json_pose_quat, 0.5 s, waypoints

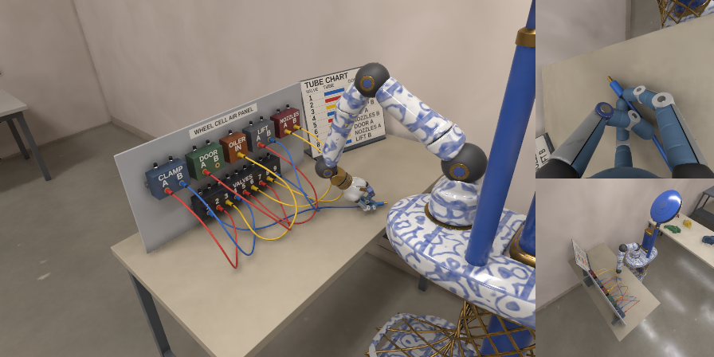R 338 -28 14, -42 -56 -71, 43 57 -70, 15, tips 0 28 100, 8 1 143, -10 1 143. Base. Camera -235 970 814, 65 -57 -51, -69 -71 -9
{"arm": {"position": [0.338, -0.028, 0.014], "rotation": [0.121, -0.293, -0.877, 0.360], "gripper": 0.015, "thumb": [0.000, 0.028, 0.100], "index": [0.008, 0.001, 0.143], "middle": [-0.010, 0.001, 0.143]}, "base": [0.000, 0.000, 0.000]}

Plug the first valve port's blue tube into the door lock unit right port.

{"arm": {"position": [0.341, 0.015, 0.055], "rotation": [0.097, -0.230, -0.895, 0.370], "gripper": 0.000, "index": [-0.006, 0.000, 0.135], "middle": [0.005, 0.000, 0.136]}}
